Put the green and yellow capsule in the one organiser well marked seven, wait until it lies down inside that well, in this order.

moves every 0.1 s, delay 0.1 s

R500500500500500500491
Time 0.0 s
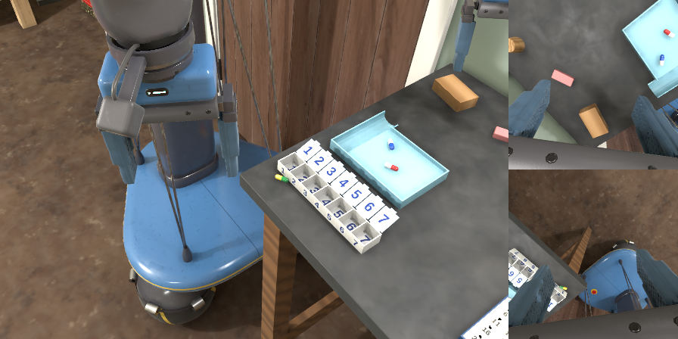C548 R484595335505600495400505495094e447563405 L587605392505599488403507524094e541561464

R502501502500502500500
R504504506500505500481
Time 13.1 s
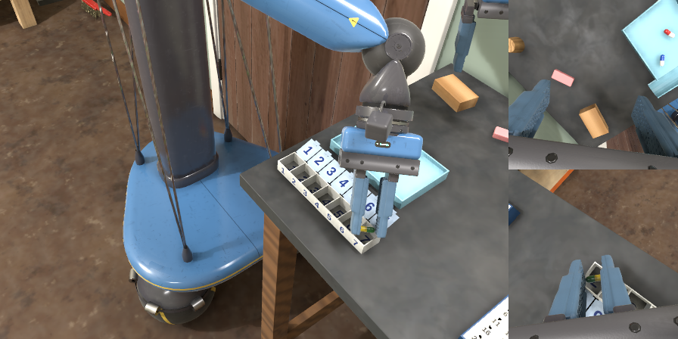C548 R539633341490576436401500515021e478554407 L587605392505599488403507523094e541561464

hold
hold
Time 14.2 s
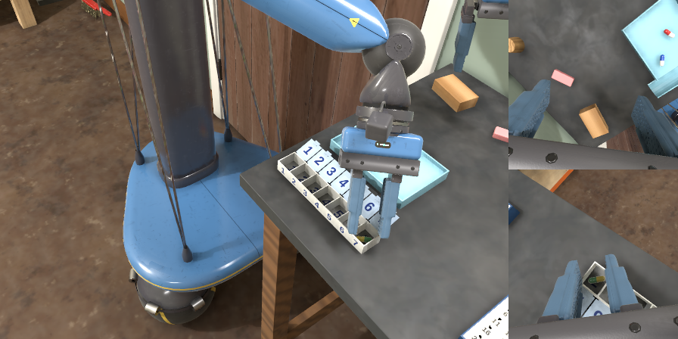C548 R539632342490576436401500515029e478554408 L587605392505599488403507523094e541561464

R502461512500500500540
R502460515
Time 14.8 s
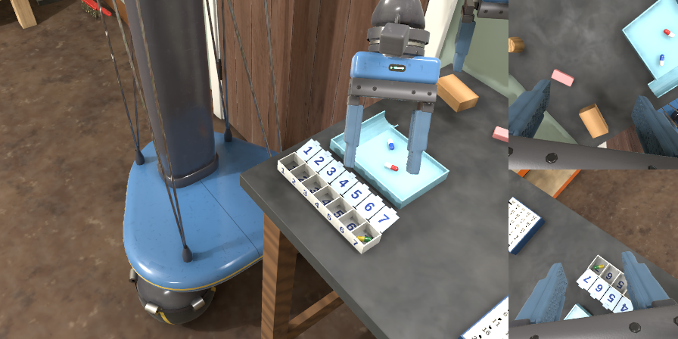C548 R541609350491577436401501514069e470559413 L587605392505599488403507523094e541561464

R500497501
hold
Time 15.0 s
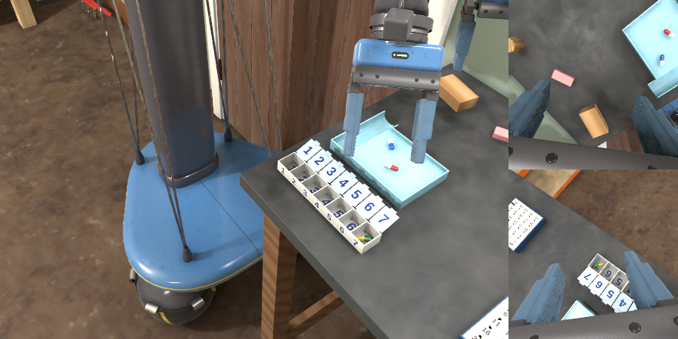C548 R541607351491577437401500514076e470559414 L587605392505599488403507523094e541561464

hold
hold
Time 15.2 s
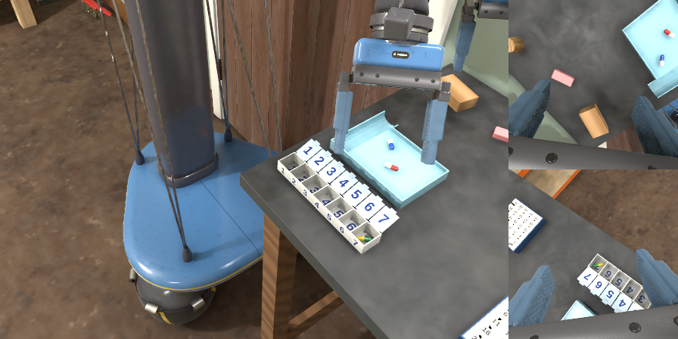C548 R541607351490577437401499514094e470559414 L587605392505599488403507523094e541561464

hold
hold
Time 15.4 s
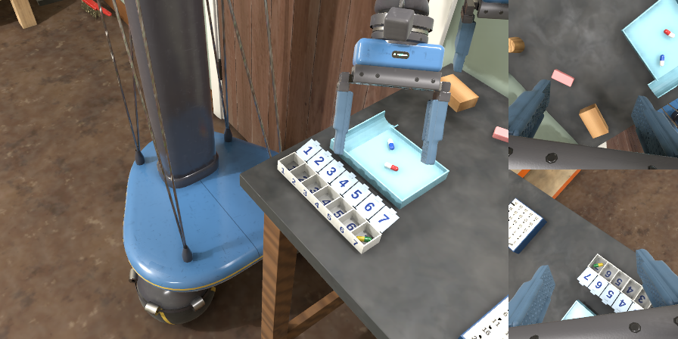C548 R541607351490577436401500514094e470559414 L587605392505599488403507523094e541561464

hold
hold
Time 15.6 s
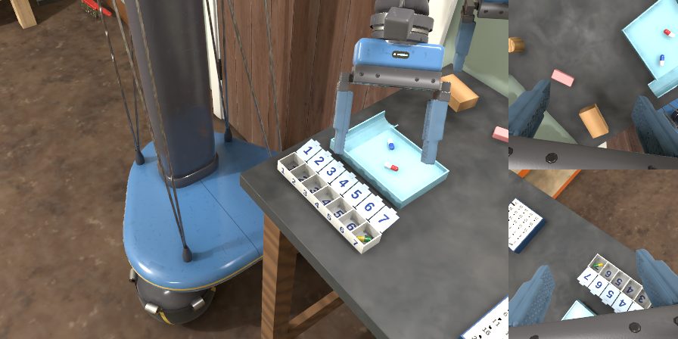C548 R541607351490577436401500514094e471559414 L587605392505599488403507523094e541561464

hold
hold
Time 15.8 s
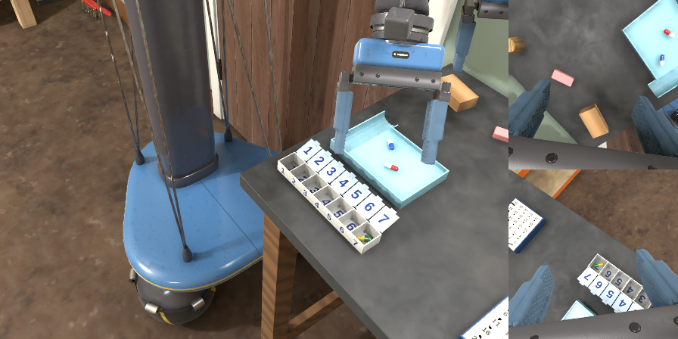C548 R541607351490577436401500514094e471559414 L587605392505599488403507523094e541561464

hold
hold
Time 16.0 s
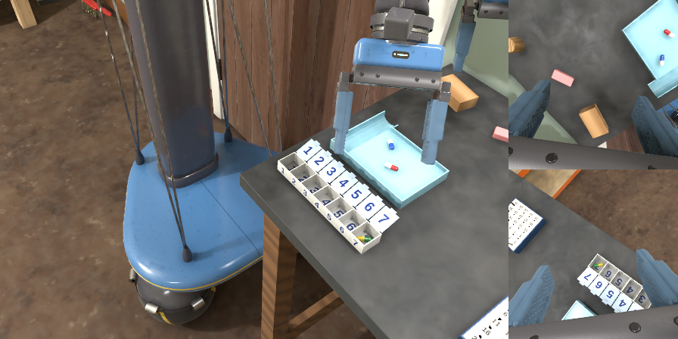C548 R541607351490577436401500514094e471559414 L587605392505599488403507523094e541561464

hold
hold
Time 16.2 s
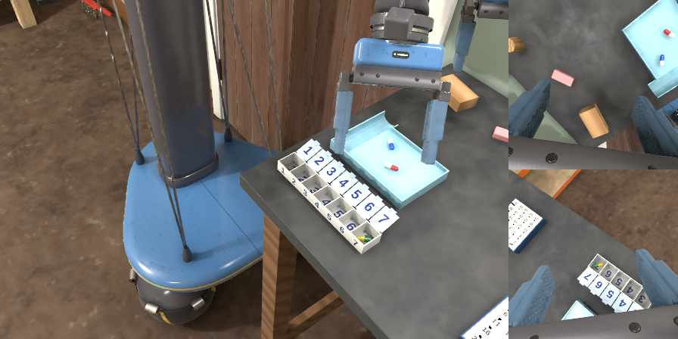C548 R541607351490577436401500514094e471559414 L587605392505599488403507523094e541561464

hold
hold
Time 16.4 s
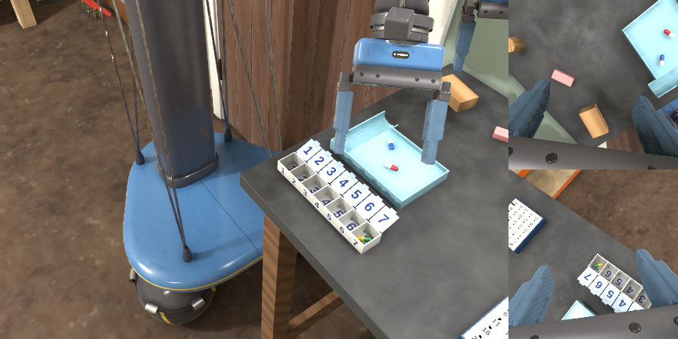C548 R541607351490577436401500514094e471559414 L587605392505599488403507523094e541561464

hold
hold
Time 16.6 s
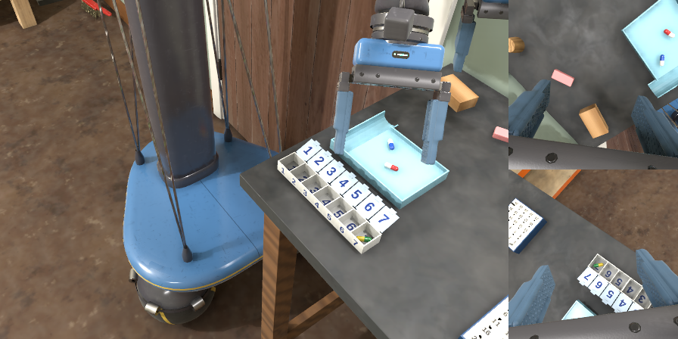C548 R541607351490577436401500514094e471559414 L587605392505599488403507523094e541561464

done
